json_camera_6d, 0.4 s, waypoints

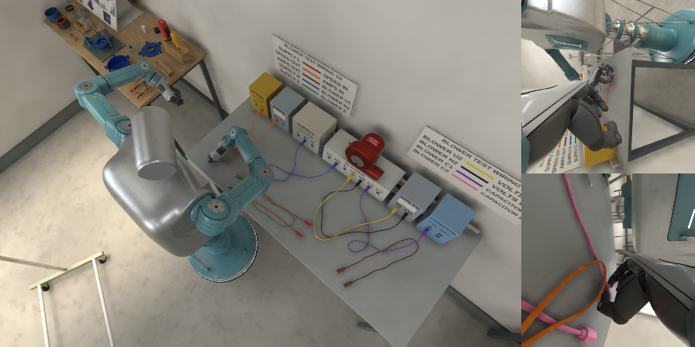R -238 -95 1563, -43 -2 90, -60 75 -27, 2, tips 18 34 106, 18 58 108, 7 44 66. L -392 -380 1562, 68 8 73, -36 -83 42, 13, tips 17 -27 107, 17 -67 108, 7 -44 74. Base. Camera 1358, -11 -41 -91
{"right": {"position": [-0.238, -0.095, 1.563], "rotation": [0.675, 0.659, 0.333, -0.601, 0.752, -0.270], "gripper": 0.002, "thumb": [0.018, 0.034, 0.106], "index": [0.018, 0.058, 0.108], "middle": [0.007, 0.044, 0.066]}, "left": {"position": [-0.392, -0.380, 1.562], "rotation": [-0.642, 0.550, 0.535, -0.361, -0.832, 0.422], "gripper": 0.013, "thumb": [0.017, -0.027, 0.107], "index": [0.017, -0.067, 0.108], "middle": [0.007, -0.044, 0.074]}, "base": [0.000, 0.000, 0.000]}

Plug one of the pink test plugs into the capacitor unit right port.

{"right": {"position": [-0.234, -0.095, 1.497], "rotation": [0.630, 0.710, 0.314, -0.673, 0.701, -0.236], "gripper": 0.000, "thumb": [0.019, 0.042, 0.102], "index": [0.020, 0.051, 0.103], "middle": [0.007, 0.044, 0.063]}, "left": {"position": [-0.392, -0.380, 1.562], "rotation": [-0.642, 0.550, 0.535, -0.361, -0.832, 0.421], "gripper": 0.013, "thumb": [0.017, -0.027, 0.107], "index": [0.017, -0.067, 0.108], "middle": [0.007, -0.044, 0.074]}, "base": [0.000, -0.001, 0.000]}
